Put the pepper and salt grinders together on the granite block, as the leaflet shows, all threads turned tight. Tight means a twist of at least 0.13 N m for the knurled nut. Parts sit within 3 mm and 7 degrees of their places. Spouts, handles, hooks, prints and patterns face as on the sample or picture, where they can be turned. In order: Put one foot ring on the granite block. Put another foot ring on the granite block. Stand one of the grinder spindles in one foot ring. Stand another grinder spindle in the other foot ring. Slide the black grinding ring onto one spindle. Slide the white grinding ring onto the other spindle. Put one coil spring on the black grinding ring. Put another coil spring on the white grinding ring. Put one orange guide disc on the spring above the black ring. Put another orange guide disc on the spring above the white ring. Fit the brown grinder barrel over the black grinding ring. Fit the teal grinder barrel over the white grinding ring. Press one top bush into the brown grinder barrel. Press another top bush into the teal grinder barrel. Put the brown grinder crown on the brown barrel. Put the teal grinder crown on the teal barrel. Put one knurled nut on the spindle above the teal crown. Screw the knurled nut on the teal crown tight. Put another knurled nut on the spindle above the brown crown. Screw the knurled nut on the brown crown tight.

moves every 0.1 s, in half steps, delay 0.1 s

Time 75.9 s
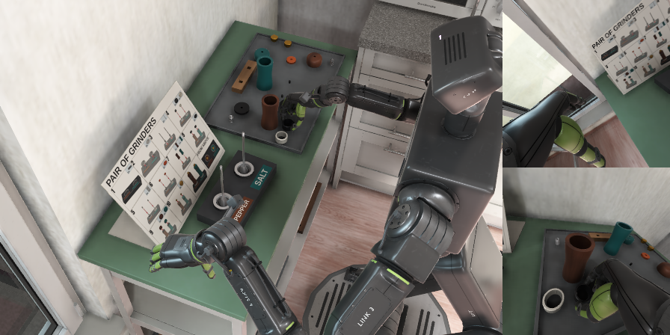C552 R526820549469593480445499583020t515522624i515571625m506543574r490540566l479539559e630792526 L462767392501600500593499463096t515512623i521394624m504394625r487393622l472396602e527756334

R502498502t500506499i501493499m500500498r500500499l500500499
Rt501512497i502488497m500500497r500500497l501500497
Rt501514497i502487497m500500497
R502494500t501515497i502485496m500500497r500500497l501500497
R502480500m500500497r500500497
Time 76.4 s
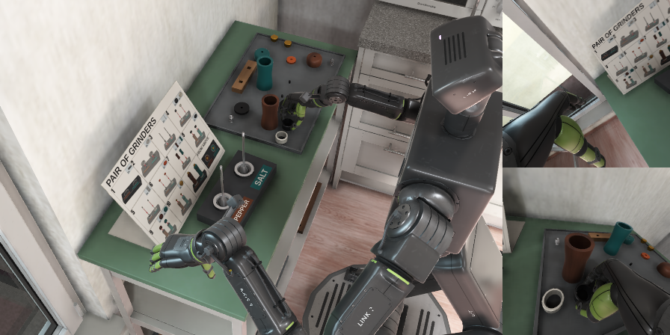C552 R526820549469593480445499583019t515523624i516569625m507543571r491540563l479539557e630792526 L462767392501600500593499463096t515512623i521394624m504394625r487393622l472396602e527756334

R502460500m500500497l500500498
R502434500m500500497r500500497l500500498e488486526
R502414500e480482536
R500400500m500500497r499501497l500501498e470480538
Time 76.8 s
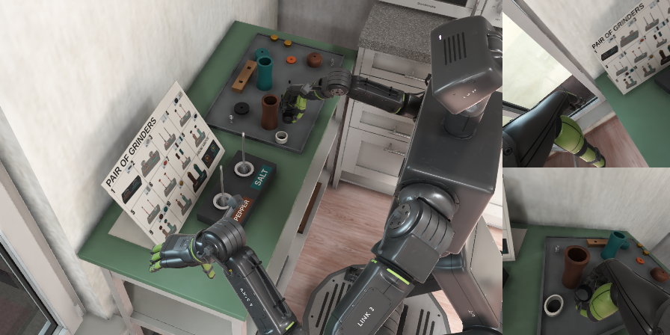C552 R526809549469593480445499583019t515523624i516569625m507544567r491540559l479539554e628791529 L462767392501600500593499463096t515512623i521394624m504394625r487393622l472396602e527756334

R497396496498498500500
R489404482498486500500
R477422463500474500500m500501498r500501499l500501499
R472440454500466500500
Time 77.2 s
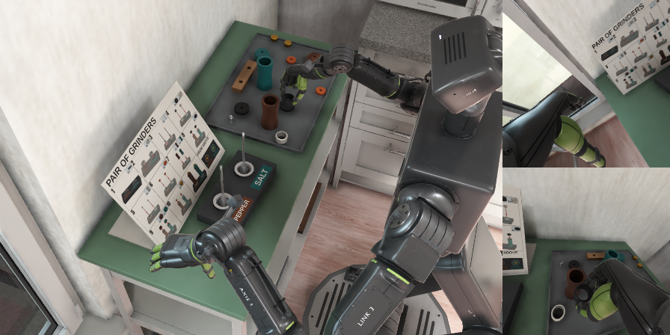C552 R524788546470593478439499579019t515523624i516569625m507544565r490540557l479540552e620786537 L462767392501600500593499463096t515512623i521394624m504394625r487393622l472396602e527756334

R470456455500464500500
R467466451498464500500t502514497m500501499r500502499l500501499
R464468445498464500500
R458468436500464500500
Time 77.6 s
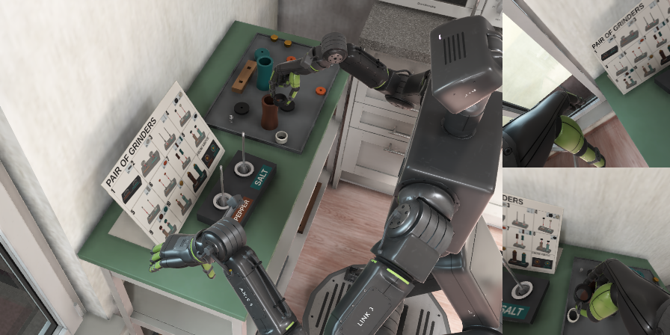C552 R517779534477593470420500560019t515523624i516569625m507545563r490542556l478541551e609782542 L462767392501600500593499463096t515512623i521394624m504394625r487393622l472396602e527756333

R455468427500464500500
R449466420498466502500
R449464416498470502500
R449464416500474500500
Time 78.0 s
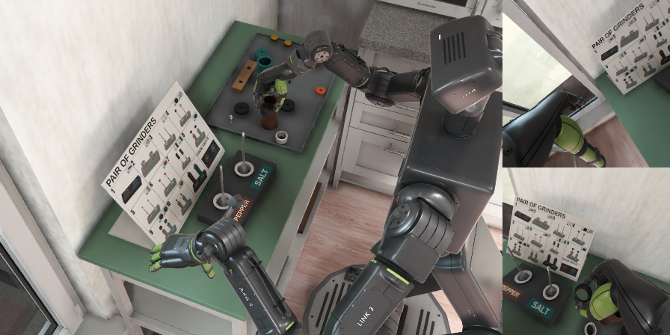C552 R506772518486593465407500537020t516523624i516569625m507545562r490543556l478542551e594779541 L462767392501600500593499463096t515512623i521394624m504394625r487393622l472396602e527756333

R449464416500478500500
R449464416498482500500
R449464416498486502500
R449466416500488502500
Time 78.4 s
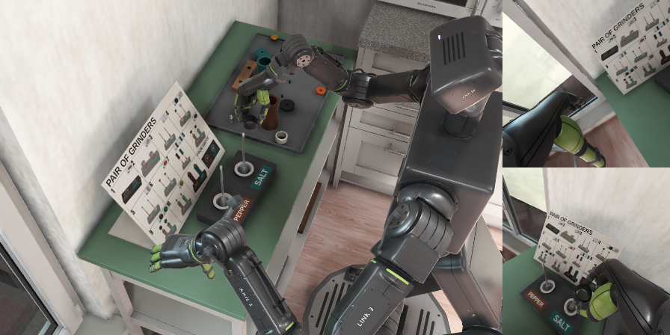C552 R494765498492593463402501522020t516523624i516569625m507545562r490543556l478542551e575774534 L462767392501600500593499463096t515512623i521394624m504394625r487393622l472396602e527756333

R448470414500488500500e432462461
R446480414498490500500e444450480
R449494418498494502500e454446492
R458518434e472464493
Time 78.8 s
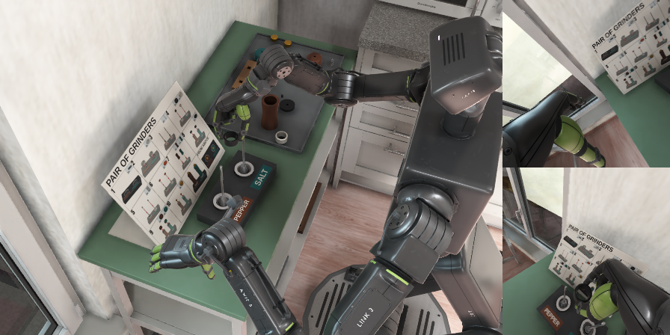C552 R481760479496593463401501513020t516523624i516569625m507545562r490543556l478542551e560765526 L462767392501600500593499463096t515512623i521394624m504394625r487393622l472396602e527756333

R472536454500498502500
R488536478
R499530494498500500500
R502518502
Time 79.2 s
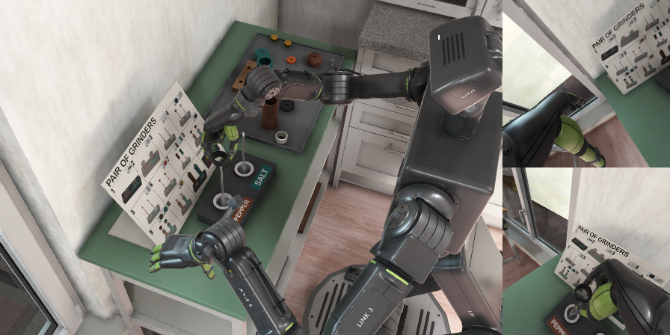C552 R476767470496593463401500512020t516523624i516569625m507545562r490543556l478542551e556761524 L462767392501600500593499463096t515512623i521394624m504394625r487393622l472396602e527756333

R503508504
R502502502
hold
hold
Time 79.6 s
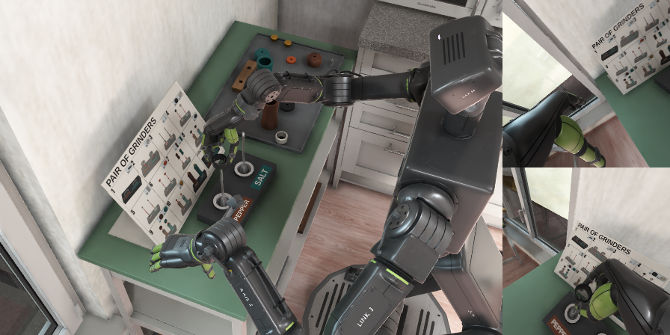C552 R476769470496593463401500512020t516523624i516569625m507545562r490543556l478542551e557763524 L462767392501600500593499463096t515512623i521394624m504394625r487393622l472396602e527756333

hold
R504514501
R507536503
R507562503
R504578501
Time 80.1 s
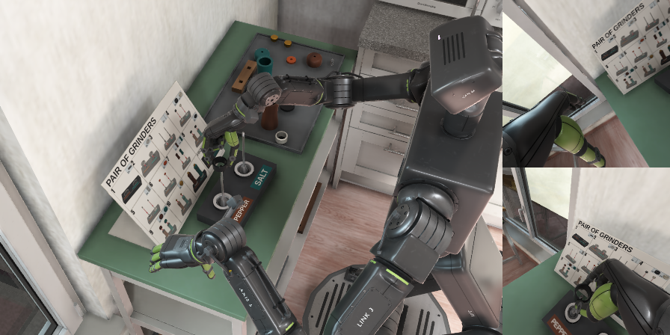C552 R476773470496593463401500512020t516523624i516569625m507545562r490543556l478542551e559765524 L462767392501600500593499463096t515512623i521394624m504394625r487393622l472396602e527756333

R504590501
R502592502
R503592504
R504586501
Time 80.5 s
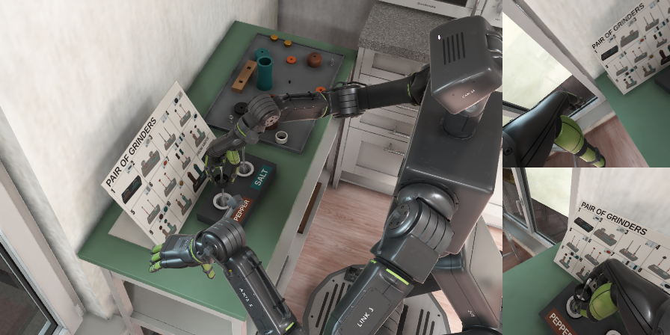C552 R476792470496593463401500512020t516523624i516569625m507545562r490543556l478542551e565774522 L462767392501600500593499463096t515512623i521394624m504394625r487393622l472396602e527756333

R504570501e517520495
R502552502
R502536502
R504524499
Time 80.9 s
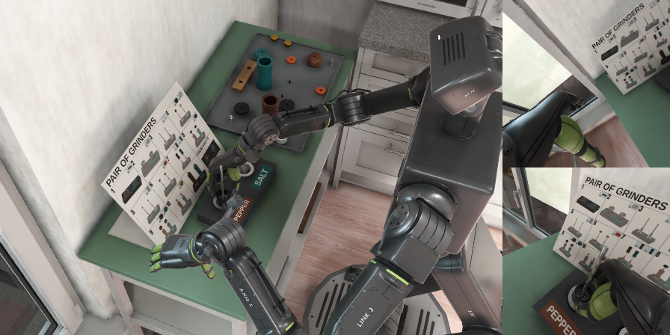C552 R476809471496593463401500512020t516523624i516569625m507545562r490543556l478542551e570779521 L462767392501600500593499463096t515512623i521394624m504394625r487393622l472396602e527756333

hold
R504502501
hold
hold
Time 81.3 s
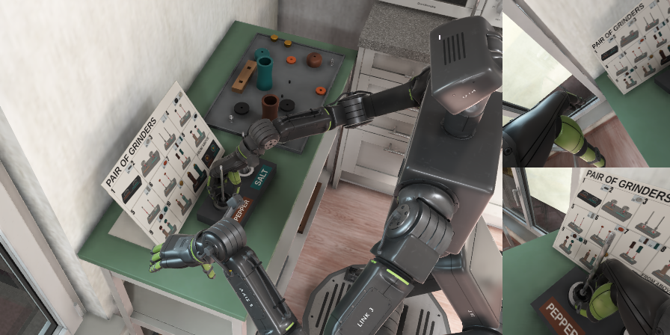C552 R476812470495593463401500512020t516523624i516569625m507545562r490543556l478542551e571780521 L462767392501600500593499463096t515512623i521394624m504394625r487393622l472396602e527756333

R502500502t500507499i500493499
Rt499500500i500499500
Rt500498500i500502500
R504498501t500496500i500504500
R504482501t500491500i500512500m500499503r500499502l500499501
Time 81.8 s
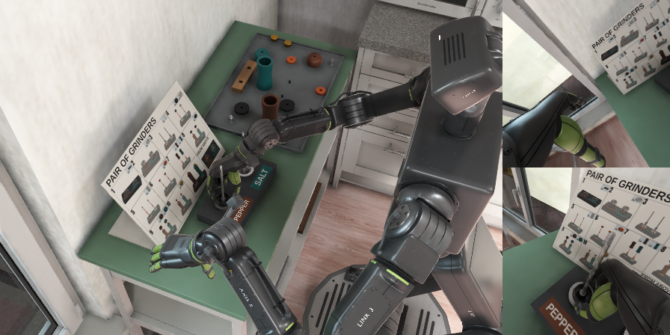C552 R476812470495593463401500512023t516520624i516570625m507545562r490543556l478542551e571780521 L462767392501600500593499463096t515512623i521394624m504394625r487393622l472396602e527756333

R502458502t500491500i500514500m500499506r500497503l501497503
R500430500i500508500r500498506l501498505
R500410500t500498500m500500506r500499504
R502398500t499500500m500500505l500500502
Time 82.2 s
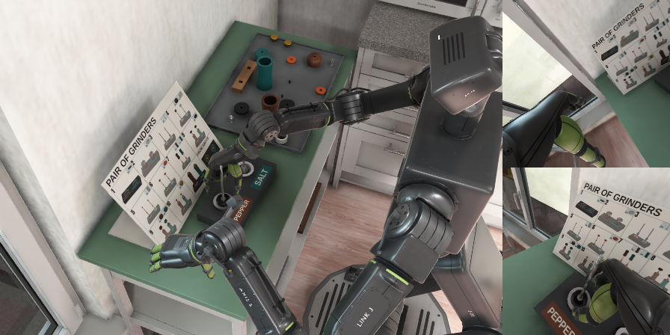C552 R476801471495593463401500512037t516511624i515583625m507544568r490540561l479539555e569778522 L462767392501600500593499463096t515512623i521394624m504394625r487393622l472396602e527756333

R502392500m500499505r500500502l500500502
R502388502i500499500
R502388502r500500502e461446507
R502390500r500500502l500500502e460442505
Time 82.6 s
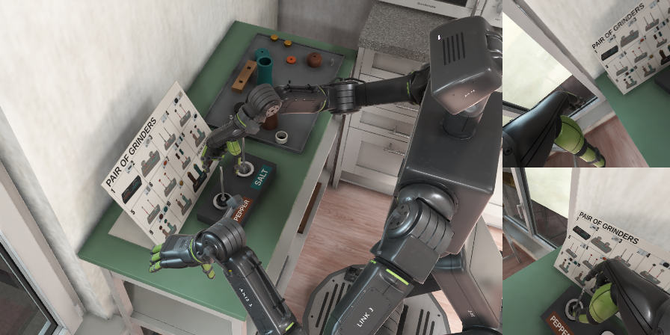C552 R476778470495593463401500512036t515511624i515582625m507543574r490540563l478539557e562770523 L462767392501600500593499463096t515512623i521394624m504394625r487393622l472396602e527756333

R505392503r500500502e463440507
R516402520500508500500r500500502e479436528
R529418539500516500500l501500501e497448539
R545462559500526500500e522486543
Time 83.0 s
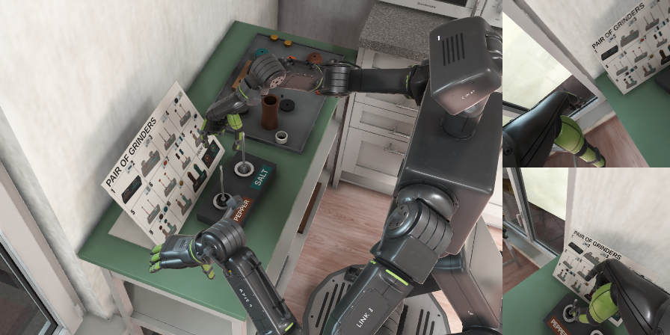C552 R478755473493593463401500516036t515511624i515582625m507543574r490540566l478539559e555756527 L461767392501600500593499463096t515512623i521394624m504394625r487393622l472396602e527756333

R553508570498534500500e542520543
R553536572500536500500
R551548568500536500500
R548558563500538500500
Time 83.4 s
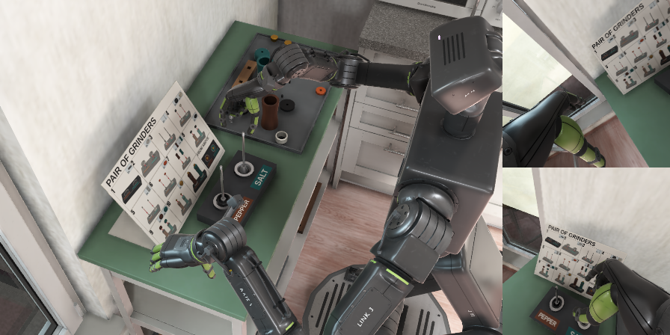C552 R488758488484592465408499540036t515511624i515582625m507543574r490540566l479539560e563758536 L462767392501600500593499463096t515512623i521394624m504394625r487393622l472396602e527756333

R545562559502538500500
R543562557502536500500
R543564557500536500500
R542564555500538500500
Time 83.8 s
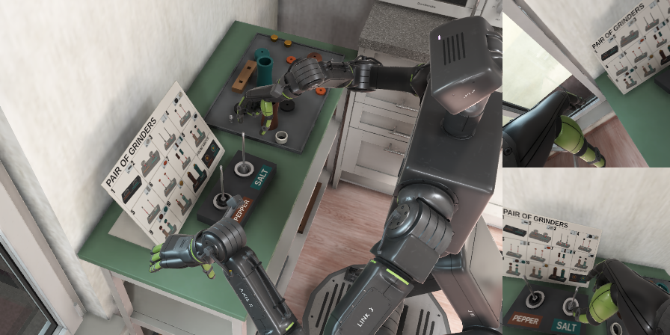C552 R497772501474592472424499565036t515511624i515582625m507543574r490540566l479539560e577767542 L462767392501600500593499463096t515512623i521394624m504394625r487393622l472396602e527756333

R542564555500538500500
R542566555502536500500e559522512
R543566557502536500500
R540564556500536500500
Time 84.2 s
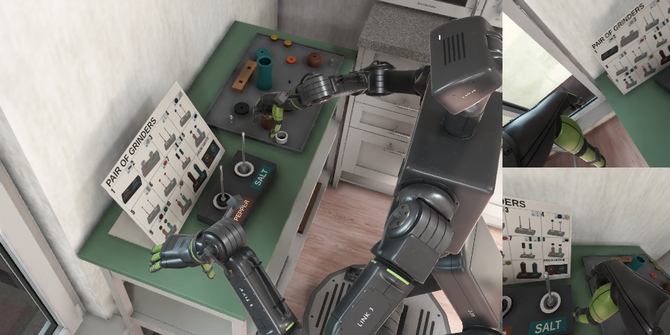C552 R506786514467592480445498584036t515511624i515582625m507543574r490540566l479539560e590773545 L462767392501600500593499463096t515512623i521394624m504394625r487393622l472396602e527756333

R540564556500536500500
R543566557502538500500
R540566556502536500500
R537564550500526500500
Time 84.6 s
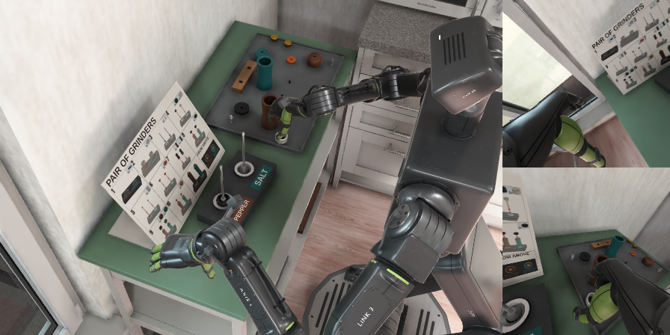C552 R515801527463592490470498596036t515511624i515582625m507543574r490540566l479539560e603778545 L462767392501600500593499463096t515512623i521394624m504394625r487393622l472396602e527756333

R532558541500516500500
R521542527
R510528512500502500500
R505516507
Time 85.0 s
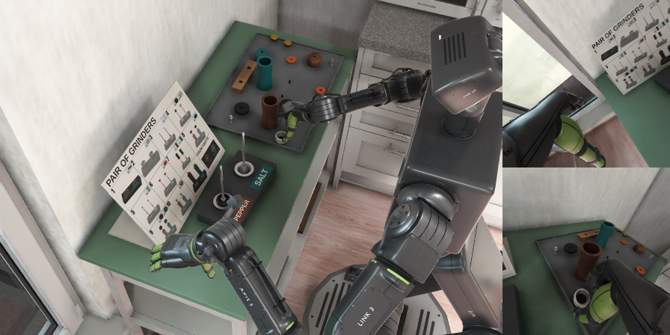C552 R520813534462592494480498598036t515511624i515582625m507543574r490540566l479539560e612779545 L462767392501600500593499463096t515512623i521394624m504394625r487393622l472396602e527756333

R502508502
hold
R502500500
hold
R502498502
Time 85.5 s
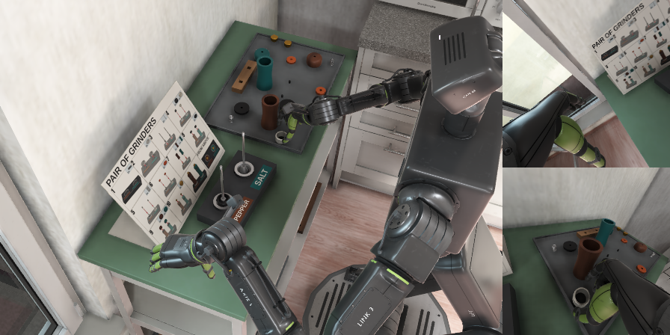C552 R520815535462592494481498598036t515511624i515582625m507543574r490540566l479539560e613780545 L462767392501600500593499463096t515512623i521394624m504394625r487393622l472396602e527756333

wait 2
R502506500t500504500i499495500
R502516500498500498500
R502520500t500504500i500495500
R502516500t500504500i500495500
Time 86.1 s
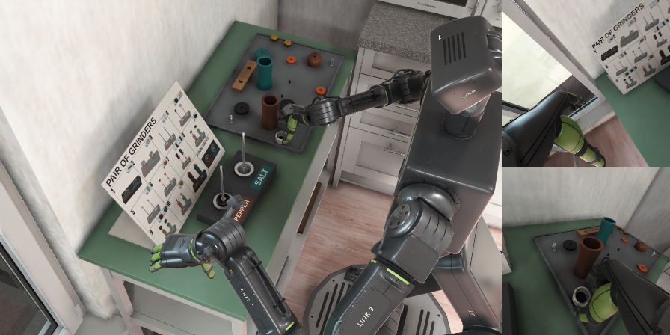C552 R520817535463593494481499598032t515514625i515578625m507543574r490540566l479539560e614780544 L462767392501600500593499463096t515512623i521394624m504394625r487393622l472396602e527756333

R502510500t500504500i500495500
Rt500504500i500495500
Rt500504500i500495500
Rt500504500i500495500
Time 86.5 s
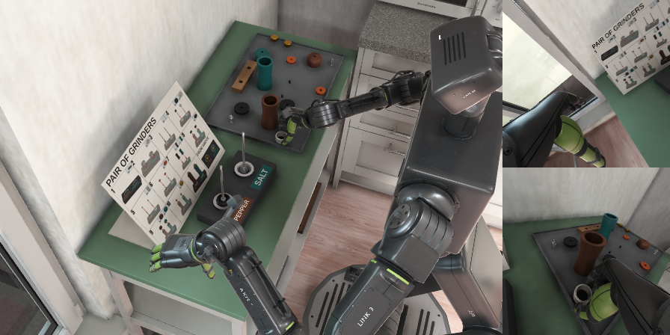C552 R520819535463593493481499598024t515519625i515572625m507543574r490540566l479539560e614781544 L462767392501600500593499463096t515512623i521394624m504394625r487393622l472396602e527756333

Rt500505500i500495500
Rt500504499i501496499
Rt500509498i501491498m500500498r500500498l500500498
Rt501514497i502486496m500500497r500500497
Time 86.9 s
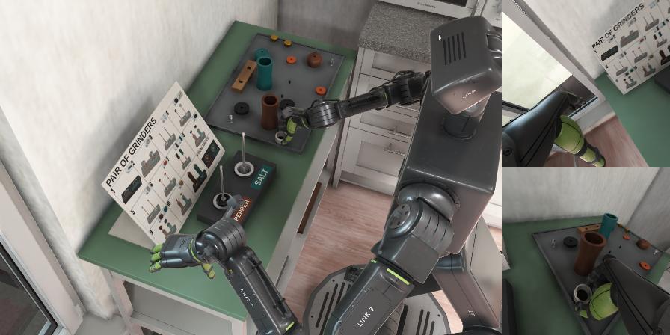C552 R520819535463593493481499598021t515521625i515570626m507543574r490540566l479539560e614781544 L462767392501600500593499463096t515512623i521394624m504394625r487393622l472396602e527756333

R502494502m500500497l501500497
R502478502t502515497i502485496m500500497r500500497
R502458500m500500497r500500497l501500497
R502432500i502486497m500500497r500500497
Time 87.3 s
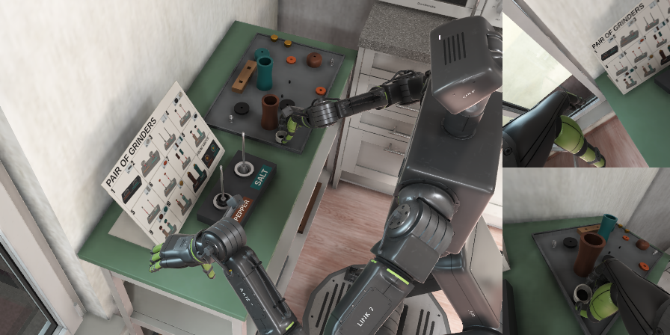C552 R520817535463593493481499598019t515522624i515569625m507543570r490540563l479539556e614780544 L462767392501600500593499463096t515512623i521394624m504394625r487393622l472396602e527756333

R500410500500498500500
R492410491500486500500m500500497r500500497l500500498e473474521
R482420481500472500500e474470525
R479436475500466500500m500500497l500501498e479472520
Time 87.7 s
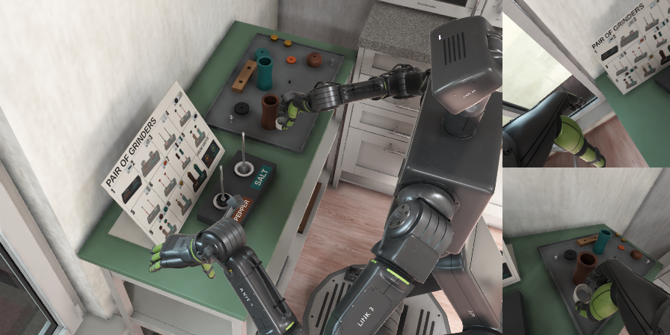C552 R520800534463593492476499597019t515522624i516569625m507543567r491540560l479539554e610777547 L462767392501600500593499463096t515512623i521394624m504394625r487393622l472396602e527756333

R479448473500464500500r499501498
R477456472498462500500
R474458470498460500500m500501499r499501499l500501499
R472460470500462502500
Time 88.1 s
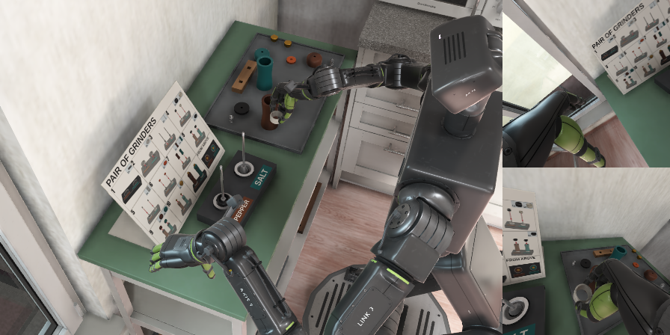C552 R514788527467593482451500587019t515522624i516569625m507543564r490541557l479540552e605771551 L462767392501600500593499463096t515512623i521394624m504394625r487393622l472396602e527756333

R472462468500462502500
R472464466498462500500m500501499r500502499l500501499
R472464466498462500500
R472464466500462500500
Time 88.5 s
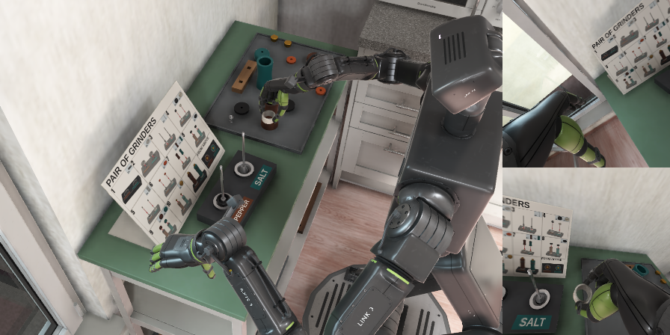C552 R508780520474593473428500569020t515522624i516569625m507545563r490541556l478541551e599768552 L462767392501600500593499463096t515512623i521394624m504394625r487393622l472396602e527756333

R472464466500462500500
R471464464498462500500
R471466464498462502500
R471468464500464502500
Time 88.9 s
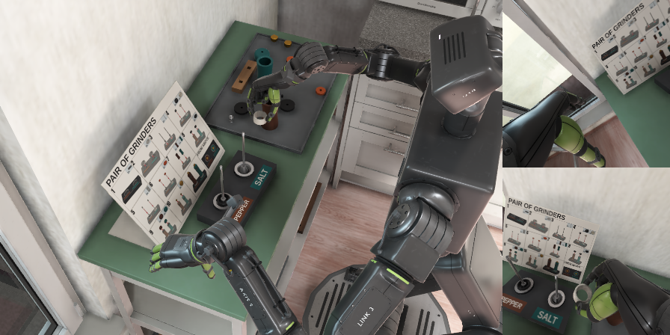C552 R501773512483593466411500545020t515522624i516569625m507545563r490543556l478542550e591764552 L462767392501600500593499463096t515512623i521394624m504394625r487393622l472396602e527756333

R469468463500464500500
R466472459500468500500
R468480459498474500500
R479498471498484500500
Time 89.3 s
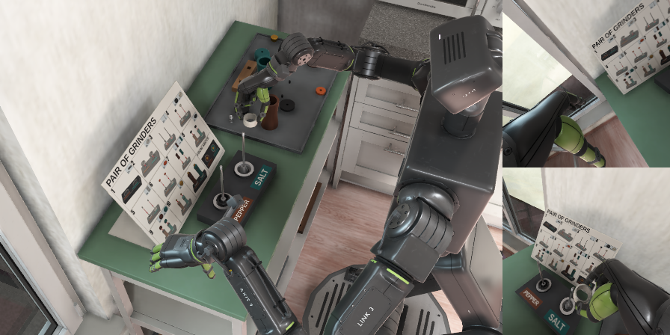C552 R494766503493593463402500520020t515522624i516569625m507545563r490543556l478542550e580761549 L462767392501600500593499463096t515512623i521394624m504394625r487393622l472396602e527756333

R492512487500494502500
R499514496
R502508500
hold
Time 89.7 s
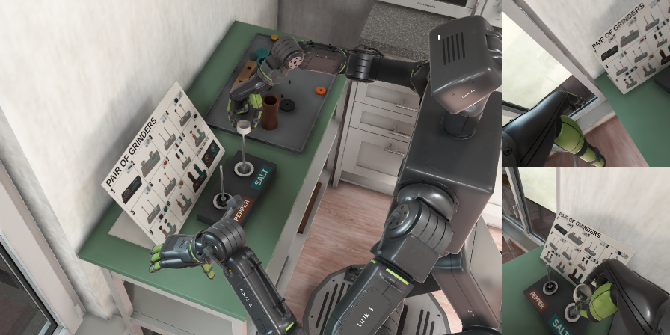C552 R491768499495593463401500512020t515522624i516569625m507545563r490543556l478542550e577761546 L462767392501600500593499463096t515512623i521394624m504394625r487393622l472396602e527756333

hold
hold
R500516500
R500538500t503515497i501486496
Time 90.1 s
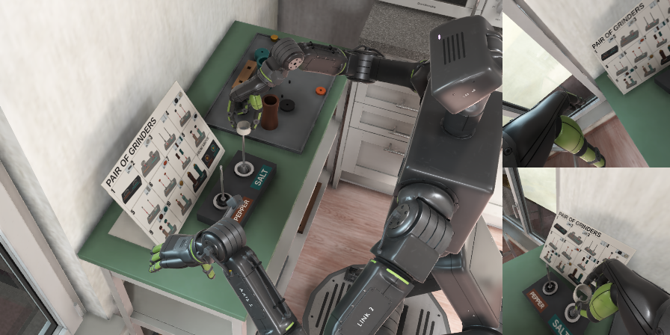C552 R491769499495593463401499512020t515522624i516569625m507545563r490543556l478542550e577761546 L462767392501600500593499463096t515512623i521394624m504394625r487393622l472396602e527756333

R500564502
R503582504e528530497
R504592501
R504592501
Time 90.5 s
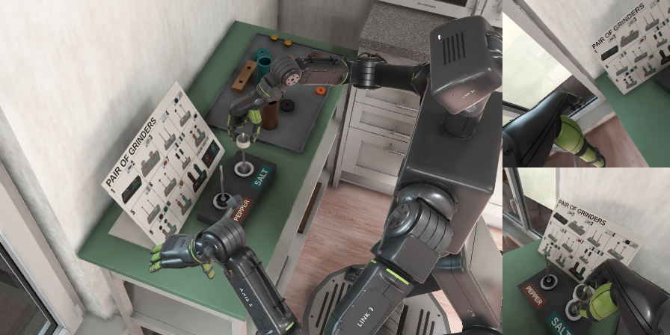C552 R490784499495593463401500512020t517522624i515568625m507545563r490543556l478542550e581767545 L462767392501600500593499463096t515512623i521394624m504394625r487393622l472396602e527756333

R504592501
R504588501
R502572500
R502552502500500500500
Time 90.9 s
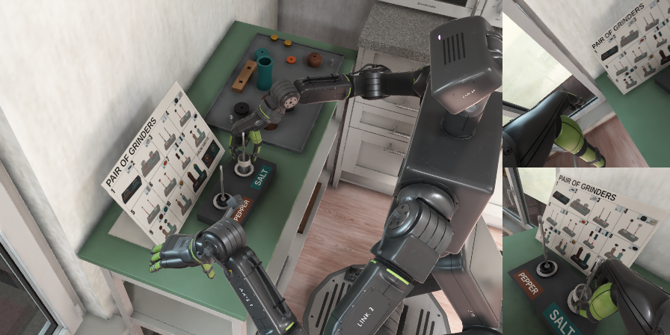C552 R491805499495593463401500512020t517522624i515568625m507545563r490543556l478542550e587774542 L462767392501600500593499463096t515512623i521394624m504394625r487393622l472396602e527756333

R502536502t500515497
R502526502
R502512502
hold
